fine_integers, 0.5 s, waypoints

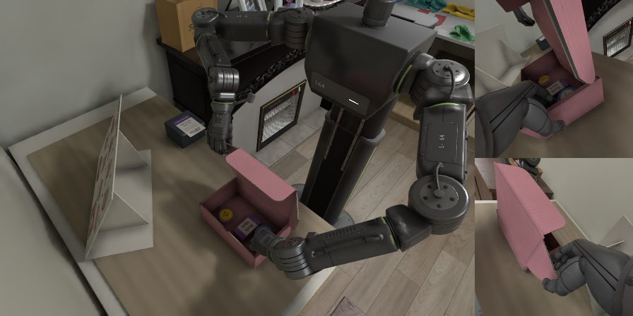R 416 -160 199, -22 4 -98, 88 43 -18, 24, tips 13 22 104, 18 58 105, 3 59 105, -10 59 102, -23 60 92. L 505 118 66, -22 0 -98, -1 100 0, 22, tips 12 -22 105, 18 -57 106, 3 -57 105, -11 -58 102, -23 -60 92. Base. Camera 828 316 824, -47 -49 -73, -74 68 2
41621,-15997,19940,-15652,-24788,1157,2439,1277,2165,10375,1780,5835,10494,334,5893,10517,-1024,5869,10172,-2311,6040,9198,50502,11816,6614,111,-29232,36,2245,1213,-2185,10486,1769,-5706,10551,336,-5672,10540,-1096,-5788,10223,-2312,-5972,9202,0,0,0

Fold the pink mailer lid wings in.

41586,-16072,19250,-15653,-24800,1153,1085,1281,2873,10462,1781,5127,10514,335,5048,10551,-1023,5147,10174,-2320,5058,9201,50473,11699,2763,159,-29280,20,522,1221,-3161,10492,1769,-4751,10561,337,-4796,10548,-1097,-4960,10227,-2323,-5080,9206,-3,9,-1
